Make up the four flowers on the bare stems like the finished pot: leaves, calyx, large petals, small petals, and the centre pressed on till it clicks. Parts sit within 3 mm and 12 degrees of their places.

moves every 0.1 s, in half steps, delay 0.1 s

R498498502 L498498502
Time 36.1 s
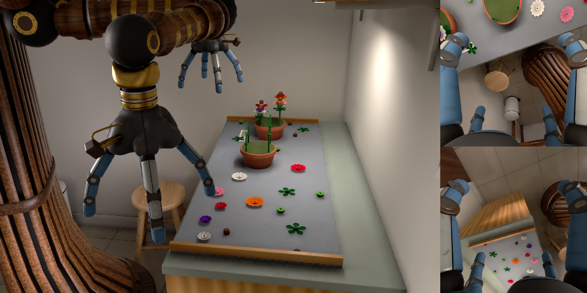C524 R467595401500600500474500597196t500390679i609500679m500609679r391500679e496523500 L490589590500600500526500403195t500610679i610500679m500390679r390500679e441510681

Li503500499r497500499
Li513500495r487500495
Li523500489r477500489
Li529500483r471500483
Li522500484r478500484
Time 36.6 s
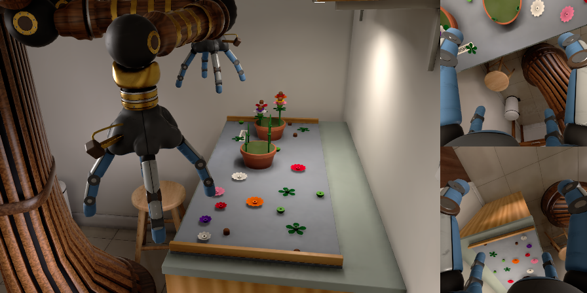C524 R467595401500600500474500597196t500390679i609500679m500609679r391500679e496523500 L490589590500600500526500403195t500610679i623500674m500390679r377500674e441510681

Li511500491r489500491
Li505500496r495500496
hold
hold
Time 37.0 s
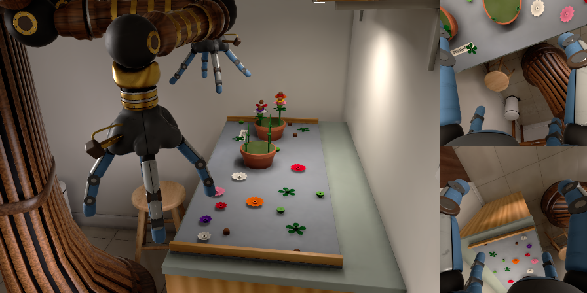C524 R467595401500600500474500597196t500390679i609500679m500609679r391500679e496523500 L490589590500600500526500403195t500610679i641500662m500390679r359500662e441510681

Ri503500499r497500499 Li505500496r495500496
Ri513500494r487500494
Ri523500489r477500489 Li502500498r498500498
Ri526500486r474500486
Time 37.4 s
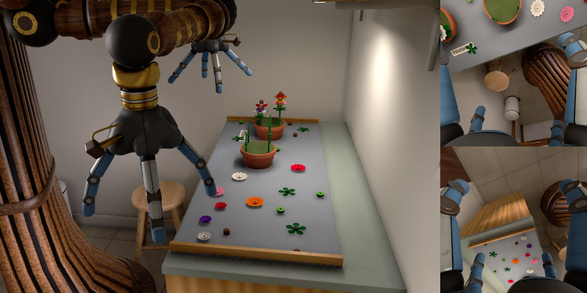C524 R467595401500600500474500597196t500390679i614500677m500609679r386500677e496523500 L490589590500600500526500403195t500610679i645500658m500390679r355500658e441510681

Ri521500486r479500486
Ri513500490r487500490
Ri505500496r495500496
Ri505500496r495500496
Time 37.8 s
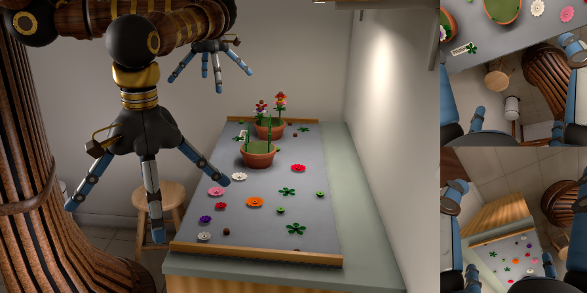C524 R467595401500600500474500597196t500390679i641500662m500609679r359500662e496523500 L490589590500600500526500403195t500610679i646500657m500390679r354500657e441510681

Ri504500496r496500496 Lt500499500m500501500
Rt500506500m500494500 L492500501t500494500m500506500
Rt500512500m500489500 L484500497t500488500m500512500
Rt500511500m500489500 L474498496t500489500m500512500
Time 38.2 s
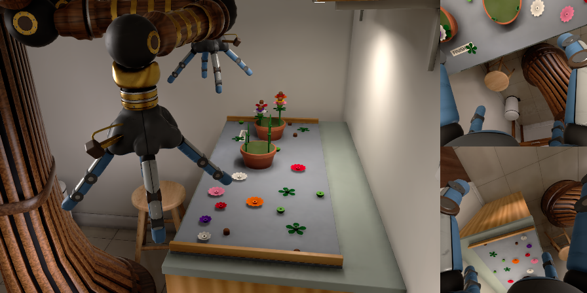C524 R467595401500600500474500597196t500392679i643500661m500608679r357500661e496523500 L490589590500600500526500403195t500607679i646500657m500393679r354500657e441510681

Rt500509500m500489500 L466498495t500491500m500511500
Rt500506500m500489500 L468498495t500494500m500511500
Rt500505500m500489500 L478498497t500495500m500511500
Rt500505500m500489500 L488498498t500495500m500511500
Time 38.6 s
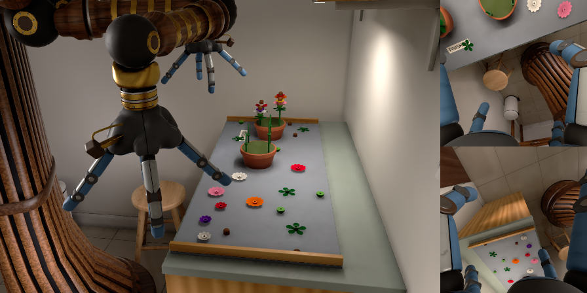C524 R467595401500600500474500597164t500407679i642500661m500590679r358500661e496523499 L484589588500600500526500403163t500593679i646500657m500410679r354500657e440509682

Rt500507500m500489500 Lt500493500m500511500
Rt500508500m500489500 Lt500492500m500511500
Rt500508500m500489500 Lt500492500m500511500
Rt500508500m500489500 Lt500492500m500512500
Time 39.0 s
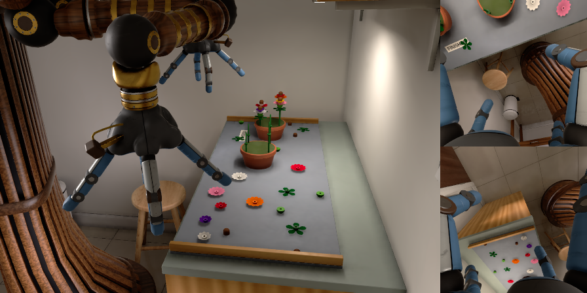C524 R467595401500600500474500597142t500416679i642500661m500577679r358500661e496523500 L483589588500600500526500403141t500584679i646500657m500424679r354500657e440509682

Rt500508500m500488500 Lt500492500m500512500
R496496501t500508500m500488500 L496498501t500492500m500512500
R493496503t500508500m500488500 L493498503t500492500m500512500
R493496503t500508500m500488500 Lt500491500m500512500
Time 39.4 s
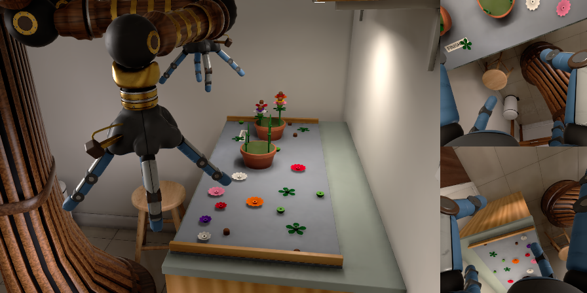C524 R467595401500600500474500597117t500426679i642500661m500563679r358500661e496522500 L483589588500600500526500403116t500574679i646500657m500438679r354500657e440509682

Rt500511500m500487500 Lt500489500m500513500
Rt500512500m500487498 Lt500488500m500513497
Rt500512500m500487492 Lt500488500m500513492
Rt500513499m500488488 Lt500487500m500511489
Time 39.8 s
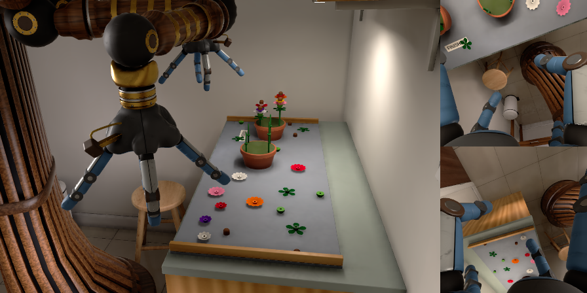C524 R466595401500600500474500597092t500438679i642500661m500549679r358500661e496522500 L483589588500600500526500403090t500562679i646500657m500452678r354500657e439509682

Rt500513499m500489487 Lt500487498m500512487
Rt500513494m500489491 Lt500487492m500511491
Rt500512491m500489496 Lt500488489m500511496
Rt500510488m500490499 Lt500490488m500507499
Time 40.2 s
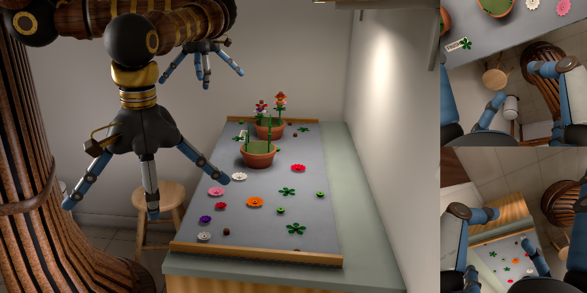C524 R466595401500600500474500597059t500455677i642500661m500533664r358500661e496522500 L483589588500600500526500403057t500544676i646500657m500468664r354500657e439509682

Rt500511490m500494500 Lt500488491m500505499
Rt500510494m500496500 Lt500490495m500504500
R498498502500498500500t500508497m500498499 Lt500493498m500503500
R498498502500492500500t500505499 Lt500496500
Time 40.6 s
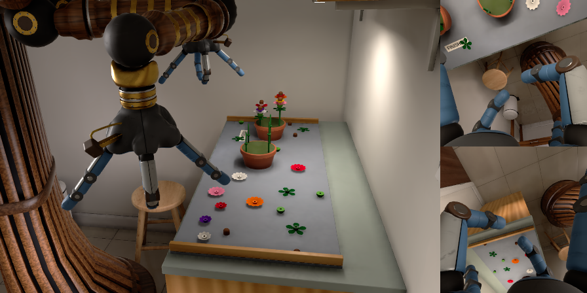C524 R466595401500600500474500596033t500471664i642500661m500524663r358500661e496522500 L483589588500600500526500403032t500528663i646500657m500476663r354500657e439509682

R496498501500482500500t500504500e499488504 Lt500496500
R496498501500472500500t500504500 Lt500502500
R496498501500466500500t500498499m500497499e499480504 Lt500498500
R496498501500462500500t500502499i505500496m500500501r495500496e499470506
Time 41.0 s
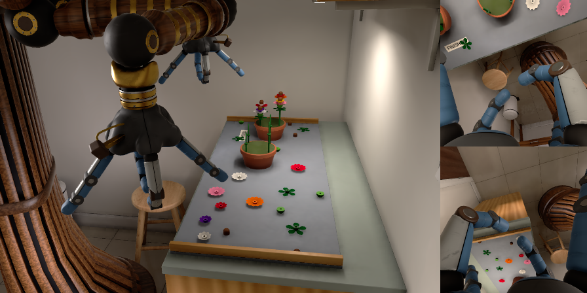C524 R466595401499600500458499591027t500476663i642500661m500523663r358500661e496519499 L483589588500600500526500403029t500526663i646500657m500477663r354500657e439509682

R498496500500458498500t500502500e499468506 Lt500497500
R498498502500458498500m500501500e498474502
R498496502498460500500i501500499e497474506
R498498502498464500500e497478506
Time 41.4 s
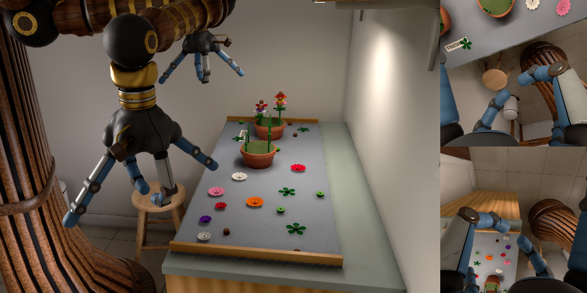C524 R466595401500600500432500573026t500477663i646500658m500522663r354500658e495512499 L483589588500600500526500403026t500523663i646500657m500477663r354500657e439509682

R498498502500470500500
R498498502500480500500e499488506
R498496502500490500500
hold
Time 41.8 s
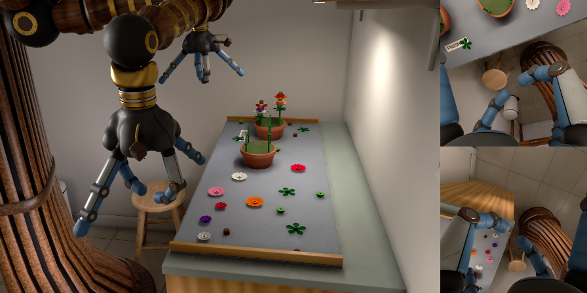C524 R466595401500600500419500559025t500478663i646500658m500522662r354500657e495509499 L483589588500600500526500403026t500523663i646500657m500477663r354500657e439509682

hold
hold
B503501496
B510502486
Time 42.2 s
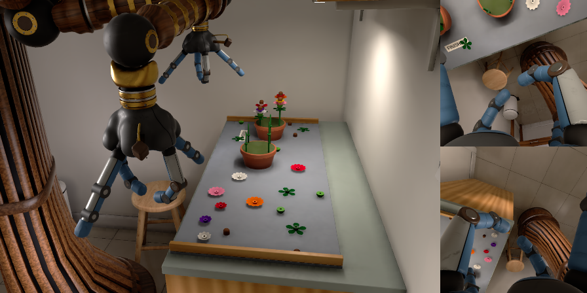C524 R466595400500600500418500558025t500478663i646500658m500522662r354500657e495508498 L483589588500600500526500403026t500523663i646500657m500477663r354500657e440509682

B518504474
B526505463
B533506453
B538507447
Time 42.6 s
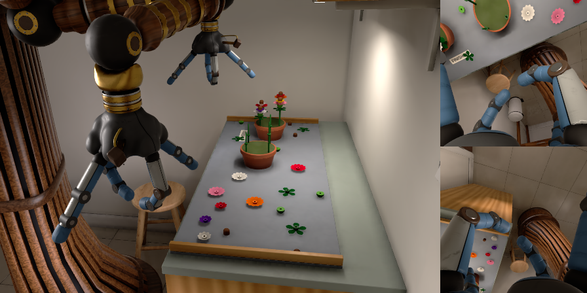C524 R459595393500600500425500566025t500478663i646500658m500522662r354500657e498509488 L496589577500600500515500401026t500523663i646500657m500477663r354500657e464509676

B540507443
B540507442
B538507444
B535507448
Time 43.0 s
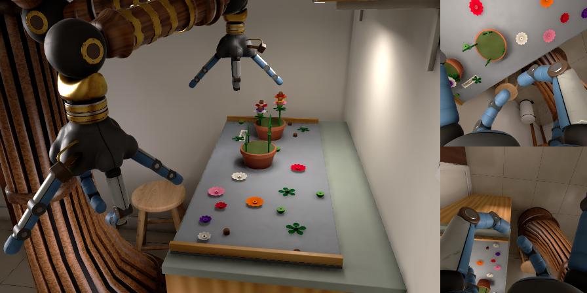C524 R448595385500600500436500577025t500478663i646500658m500522662r354500657e501509473 L514589561500600500500500400026t500523663i646500657m500477663r354500657e493509665

B530506455
B524504465
B516503476
B508502488
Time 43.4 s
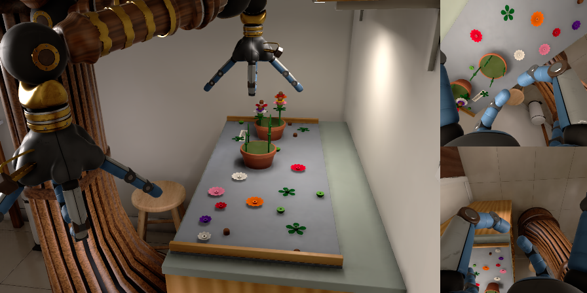C524 R438595378500600500447500585025t500478663i646500658m500522662r354500657e502508457 L526589544500600500486500401026t500523663i646500657m500477663r354500657e523509648

hold
hold
hold
hold
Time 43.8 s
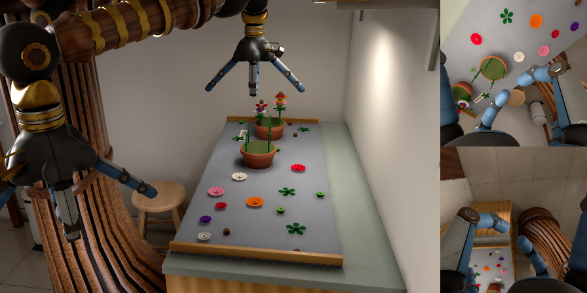C524 R436594378500600500448500585025t500478663i646500658m500522662r354500657e502508456 L525589544500600500486500401026t500523663i646500657m500477663r354500657e524509647

hold
hold
L497498504
R494494501
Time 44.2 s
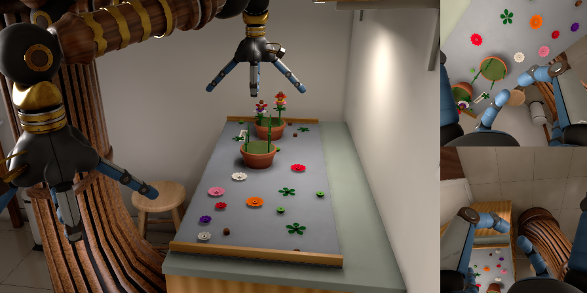C524 R437595378500600500448500585025t500478663i646500658m500522662r354500657e502509457 L526589543500600500486500401026t500523663i646500657m500477663r354500657e524509647

R492492499498502502500
R493492495497504504500
R493492493497504504500
R494490489497504504500
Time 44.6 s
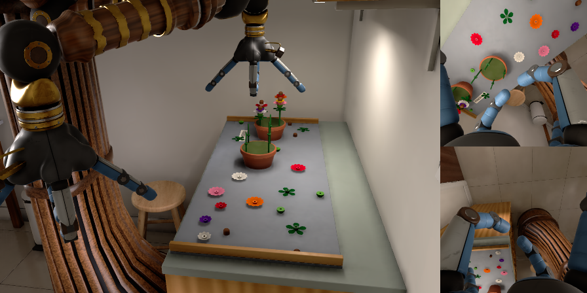C524 R436594376498600499450500586025t500478663i646500658m500522662r354500657e502509457 L526589544500600500486500401026t500523663i646500657m500477663r354500657e524509647

R492490487497506506500e504520503
R490488486495508507500e505522507
R490484484495508507500e505520507
R489480480495508507500e504520503
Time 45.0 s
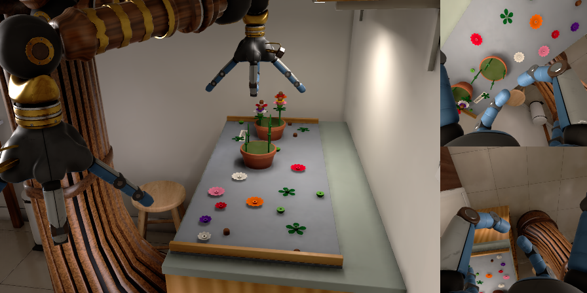C524 R434591372493600496454500589025t500478663i646500658m500522662r354500657e502512457 L526589543500600500486500401026t500523663i646500657m500477663r354500657e524509647

R489482478494508509500e504522503
R490480476492510511500e504526503
R490476476490510511500e505526507
R490474474490510511500e503528505
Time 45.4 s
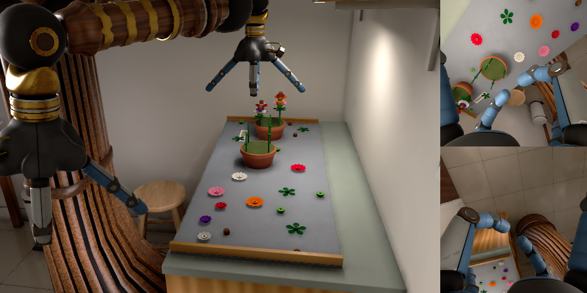C524 R432587366485598492461502592025t500478663i646500658m500522662r354500657e503517456 L526589544500600500486500401026t500523663i646500657m500477663r354500657e524509647

R490472474490512513500e503536505
R491468470488512512500e503534505
R491468470488512512500e503534505
R493466468486514514500e503534507
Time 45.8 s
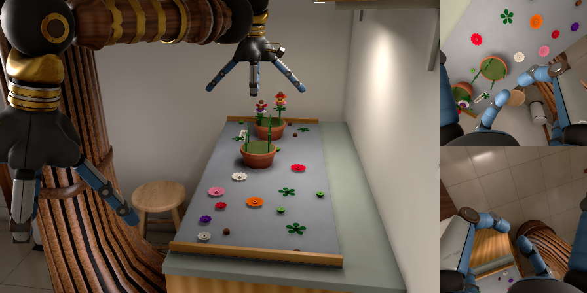C524 R430580359474596486470506595025t500478663i646500658m500522662r354500657e503523456 L526589544500600500486500401026t500523663i646500657m500477663r354500657e524509647

R497462467483514516500e503536509
R501458468483514516500e501540506
R503458468481514515500e499542504
R505458468479514515500e501542508
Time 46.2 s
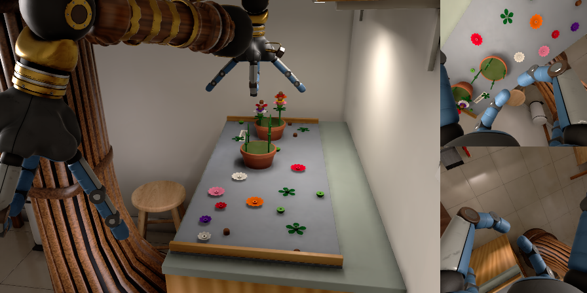C524 R429573352463590479479513597025t500478663i646500658m500523662r354500657e503529457 L526589544500600500486500401026t500523663i646500657m500477663r354500657e524509647

R509454469479512515500e497544504
R515450468477512515500e497546506
R519452469475512516500e497546508
R525452472473512516500e495550507
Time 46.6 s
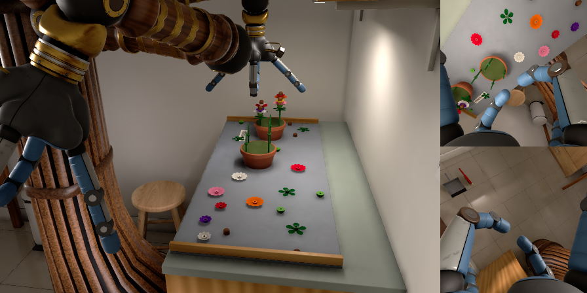C524 R433561343448579468487529595025t500478663i646500658m500523662r354500657e502540457 L526589544500600500486500401026t500523663i646500657m500477663r354500657e524509647

R531450473471512516500e493552507
R536450475471510516500e492552509
R544452479469508515500e491552507
R552454480467508515500e490552511
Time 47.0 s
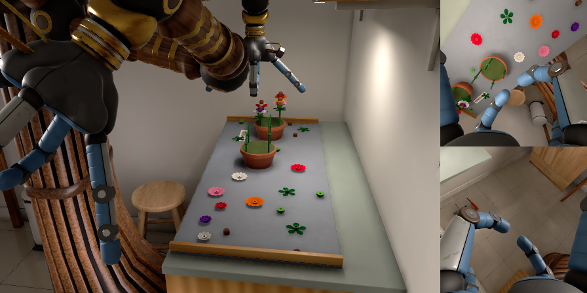C524 R441550336436564457490548587025t500478663i646500658m500523662r354500657e500550458 L526589544500600500486500401026t500523663i646500657m500477663r354500657e524509647

R557456483465506515500e487556508
R565460488465504515500e486556510
R570464491463502514500e484556510
R580468495462498512500e482556511
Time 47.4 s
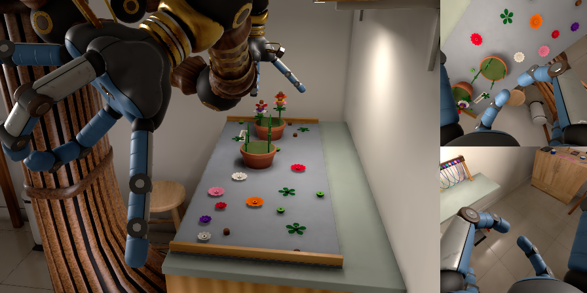C524 R456540332428543445487569572025t500478663i646500658m500523662r354500657e497562460 L526589544500600500486500401026t500523663i646500657m500477663r354500657e524509647

R587476502462496512500e480556511
R592482507462494512500e478556513
R597490512460492512500e476558512
R598498518460490510500e474556510
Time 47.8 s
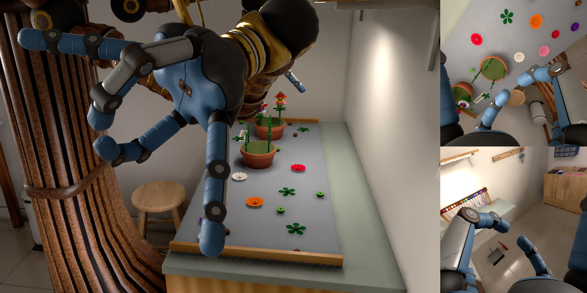C524 R477535332428518433477585547025t500478663i646500658m500523662r354500657e493574463 L526589544500600500486500401026t500523663i646500657m500477663r354500657e524509647

R590504520460490512500e472554508
R565500523457494513500e468550499
R531492523457502517500e464546486
R493480521456512521500e465536476
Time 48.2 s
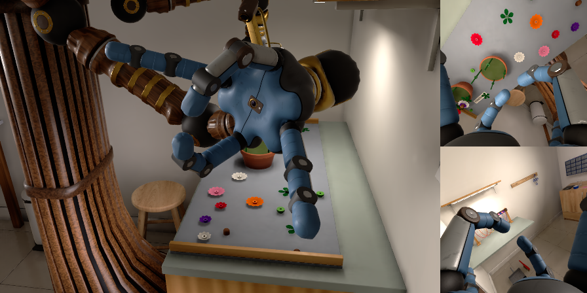C524 R492535337430488430467593518025t500478663i646500658m500523662r354500657e486586463 L526589544500600500486500401026t500523663i646500657m500477663r354500657e524509647

R467468519458520524500e467526468
R458460520458520524500e468520462
R462460522457520526500e468516462
R470462526459518528500e468514462
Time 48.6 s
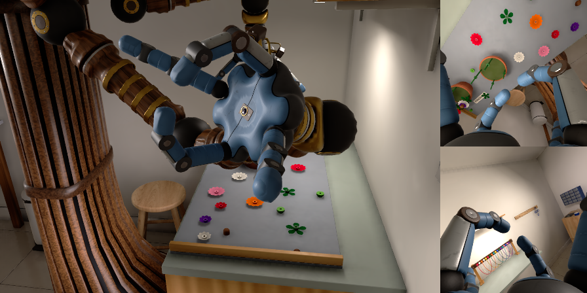C524 R486526341427455449451587494025t500478663i646500658m500523662r354500657e478591457 L526589543500600500486500401026t500523663i646500657m500477663r354500657e524509647

R481466527459514530500e467514464
R491472529456512532500e465514464
R501478531456508535500e465514464
R509486532457504538500e463514468
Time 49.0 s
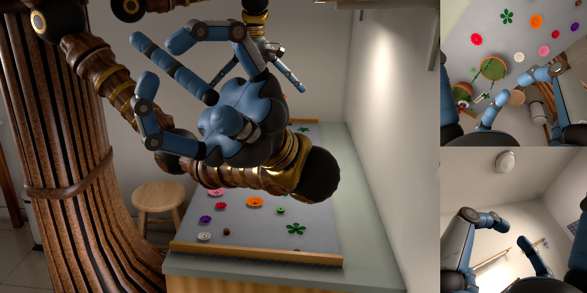C524 R486520348438426473431567473025t500478663i646500658m500523662r354500657e470596450 L526589544500600500486500401026t500523663i646500657m500477663r354500657e524509648

R519494533459500538500e463512468
R529502535457496538500e465508468
R536508540455490539500e471504467
R542514543455482541500e473502469
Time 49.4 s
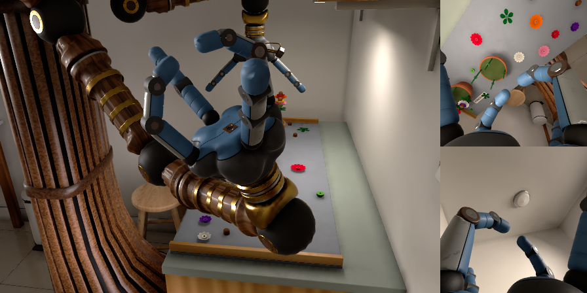C524 R494520356463407498418533453025t500478663i646500658m500523662r354500657e462599445 L526589544500600500486500401026t500523663i646500657m500477663r354500657e524509648

R545520548455476541500e475498468
R541526547455476541500e475492464
R529526537459488544500e470492459
R504518515465516539500
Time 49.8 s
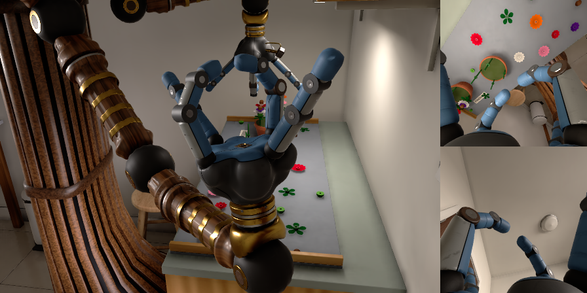C524 R504526366489403521423495436025t500478663i646500658m500523662r354500657e458600441 L526589544500600500486500401026t500523663i646500657m500477663r354500657e524509648

R475504492470548526500
R457490477474566510500e451496454
R450484472475570502500e450498460
R450486472476570500500e451498466
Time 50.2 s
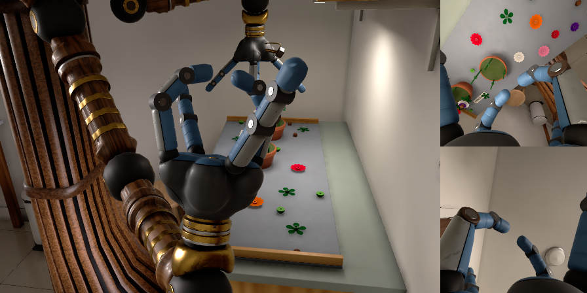C524 R500528363516409538409472470025t500478663i646500658m500523662r354500657e448600433 L526589543500600500486500401026t500523663i646500657m500477663r354500657e524509648

R450486474474568498500e452500470
R452490474474566498500e454500472
R452492472472564498500e453500476
R452494474470564497500e453502478
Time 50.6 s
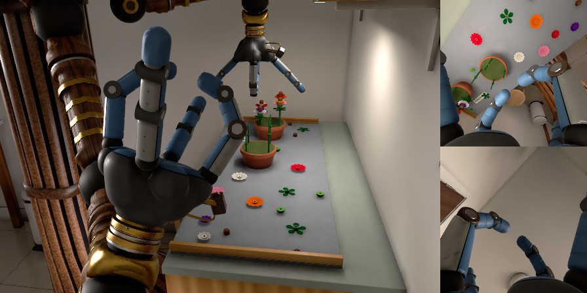C524 R491526357536417542407473525025t500478663i646500658m500523662r354500657e437601427 L526589544500600500486500401026t500523663i646500657m500477663r354500657e523509648

R452496474470562497500e452504482
R452498474470560497500e452502484
R455496477466558499500e452500484
R464494482464556500500e454498483
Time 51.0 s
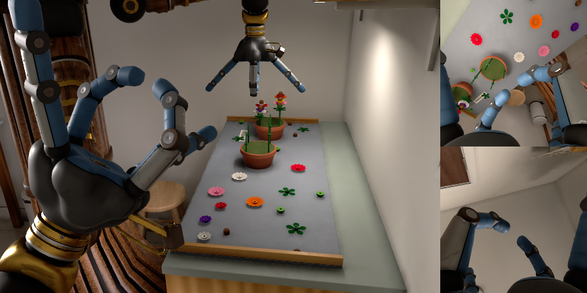C524 R481527350554426539430486570025t500478663i646500658m500523662r354500657e426602423 L526589544500600500486500401026t500523663i646500657m500477663r354500657e524509648

R481486491459550504500e459490477
R512478504452540509500e465476468
R543472521449526514500e474462457
R563472534453512517500e483456457
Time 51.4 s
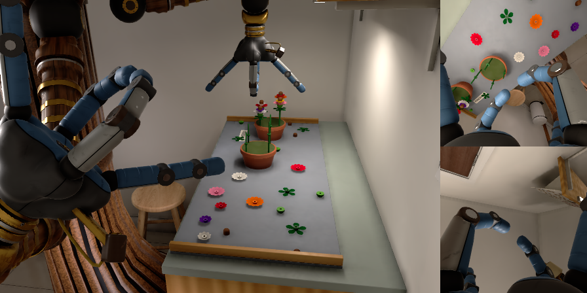C524 R482524349570442541458513590025t500478663i646500658m500523662r354500657e416600418 L526589544500600500486500401026t500523663i646500657m500477663r354500657e523509648

R569478539457506517500e487452457
R565488539457504517500e484452459
R557496537457502517500e484452461
R551504535458500520500e484450463
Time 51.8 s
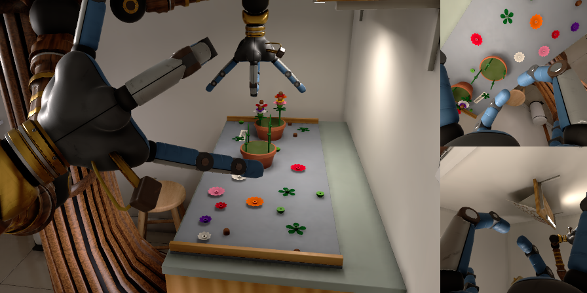C524 R499522358579472554459541581025t500478663i646500658m500523662r354500657e411588408 L526589544500600500486500401026t500523663i646500657m500477663r354500657e524509648

R547510534462498522500e485450465
R545516534467496527500e487448468
R545522534473496532500e491446468
R544526531478496539500e493444470
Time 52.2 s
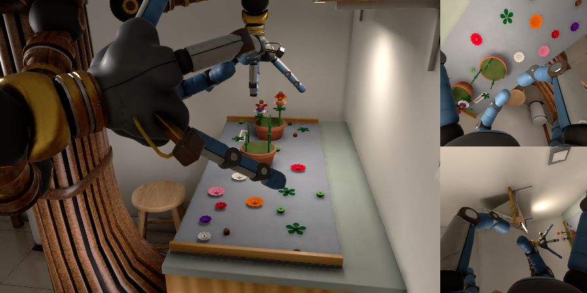C524 R509527364580499560449551570025t500478663i646500658m500523662r354500657e408580402 L526589543500600500486500401026t500523663i646500657m500477663r354500657e523509648

R538530528483498542500e497444471
R531532523485500544500e498444475
R521534518485502542500e498444475
R516536513485504542500e497446479
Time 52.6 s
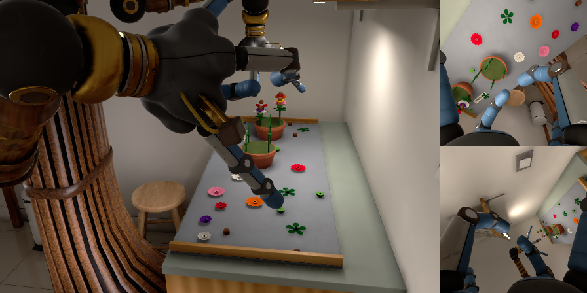C524 R517535369574531559433540563025t500478663i646500658m500523662r354500657e407569396 L526589544500600500486500401026t500523663i646500657m500477663r354500657e523509648

R511538510485506540500e499446480
R503536505486506538500e499448484
R498536500486508538500e498450486
R492536497484510536500e501450484
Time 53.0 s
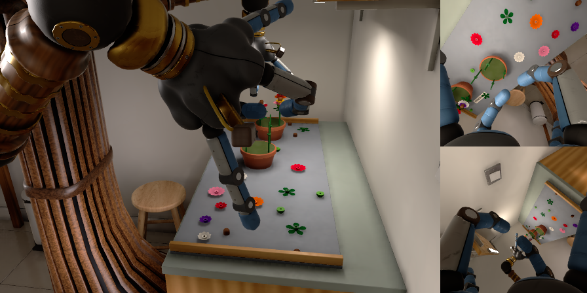C524 R519545369563558552426524563025t500478663i646500658m500523662r354500657e405558392 L526589544500600500486500401026t500523663i646500657m500477663r354500657e523509648

R489534492484510534500e500454488
R485532490485510532500e498454489
R482530487485510530500e502456490
R478528484485512530500e501458492
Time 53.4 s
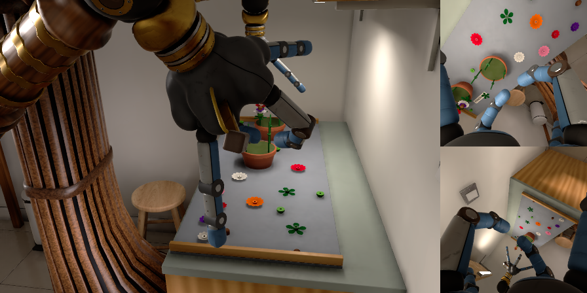C524 R516555366549578540426512566025t500478663i646500658m500523662r354500657e403548389 L526589544500600500486500401026t500523663i646500657m500477663r354500657e523509648

R475526482485512528500e499462494
R473522481486512526500e501464494
R473520481486512524500e501462494
R473518481486510524500e503464496
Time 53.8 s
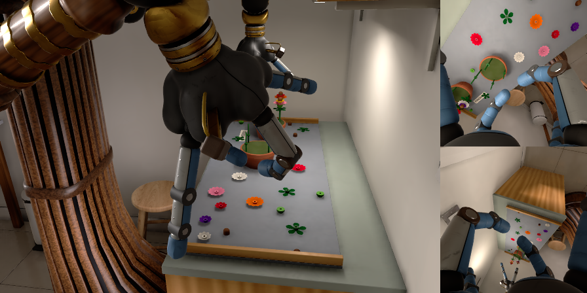C524 R510562360533591526432503573025t500478663i646500658m500523662r354500657e401537388 L526589544500600500486500401026t500523663i646500657m500477663r354500657e523509648

R471516481486510522500e505468497
R471514479487510520500e500468498
R473510481489510518500
R473508481489510517500
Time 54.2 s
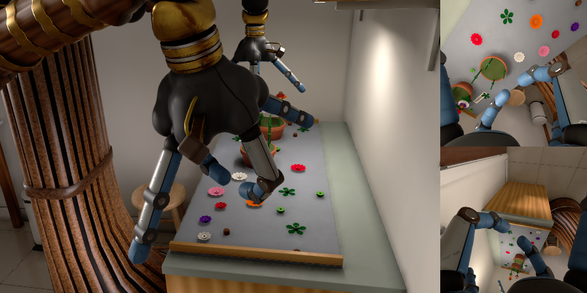C524 R504566356521596516437500578025t500478663i646500658m500523662r354500657e400532387 L526589544500600500486500401026t500523663i646500657m500477663r354500657e524509648

R472506483490510515500
R474506484490508515500e502478500
R476504486490506513500e504474499
R478502488492506511500
